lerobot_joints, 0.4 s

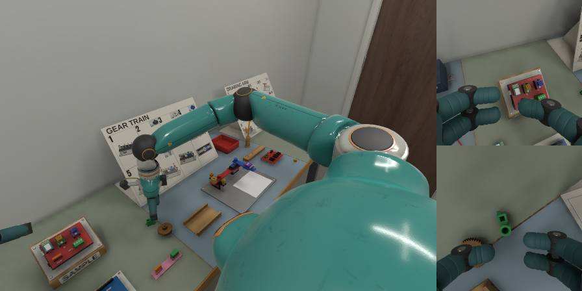R joints 101 40 -90 86 -88 70 -80, 518 -50 54, 7 4 -100, 84 -55 4, 28, tips 0 -23 129, 12 22 130, -12 22 131. L joints 56 92 -35 127 -111 49 -50, 518 260 233, 70 -29 -65, -39 -92 0, 17, tips 0 18 129, 12 -17 131, -12 -16 130. Torso joints 464. Base. Camera 25 191 589, 57 -64 -51, -75 -66 -2
{"right_j1.pos": 100.5, "right_j2.pos": 39.7, "right_j3.pos": -89.8, "right_j4.pos": 86.2, "right_j5.pos": -88.1, "right_j6.pos": 70.2, "right_j7.pos": -79.5, "right_grip.pos": 22, "right_thumb_x.pos": 0.0, "right_thumb_y.pos": -23.1, "right_thumb_z.pos": 129.4, "right_index_x.pos": 11.5, "right_index_y.pos": 21.8, "right_index_z.pos": 130.4, "right_middle_x.pos": -11.5, "right_middle_y.pos": 22.1, "right_middle_z.pos": 130.6, "left_j1.pos": 56.0, "left_j2.pos": 92.2, "left_j3.pos": -34.9, "left_j4.pos": 127.4, "left_j5.pos": -111.4, "left_j6.pos": 49.4, "left_j7.pos": -50.1, "left_grip.pos": 13, "left_thumb_x.pos": 0.0, "left_thumb_y.pos": 17.6, "left_thumb_z.pos": 129.4, "left_index_x.pos": 11.5, "left_index_y.pos": -16.8, "left_index_z.pos": 130.8, "left_middle_x.pos": -11.5, "left_middle_y.pos": -16.0, "left_middle_z.pos": 130.3, "t1.pos": 464.1, "forward.pos": 0.0, "left.pos": 0.0, "turn_left.pos": 0.0}

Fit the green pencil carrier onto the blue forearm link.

{"right_j1.pos": 100.0, "right_j2.pos": 33.4, "right_j3.pos": -89.8, "right_j4.pos": 77.3, "right_j5.pos": -85.6, "right_j6.pos": 73.5, "right_j7.pos": -94.9, "right_grip.pos": 22, "right_thumb_x.pos": 0.0, "right_thumb_y.pos": -23.3, "right_thumb_z.pos": 129.5, "right_index_x.pos": 11.5, "right_index_y.pos": 22.1, "right_index_z.pos": 130.5, "right_middle_x.pos": -11.5, "right_middle_y.pos": 22.4, "right_middle_z.pos": 130.7, "left_j1.pos": 56.0, "left_j2.pos": 92.2, "left_j3.pos": -34.9, "left_j4.pos": 127.4, "left_j5.pos": -111.4, "left_j6.pos": 49.3, "left_j7.pos": -50.1, "left_grip.pos": 14, "left_thumb_x.pos": 0.0, "left_thumb_y.pos": 17.2, "left_thumb_z.pos": 129.3, "left_index_x.pos": 11.5, "left_index_y.pos": -16.6, "left_index_z.pos": 130.7, "left_middle_x.pos": -11.5, "left_middle_y.pos": -16.1, "left_middle_z.pos": 130.2, "t1.pos": 464.1, "forward.pos": 0.0, "left.pos": -0.1, "turn_left.pos": 0.0}
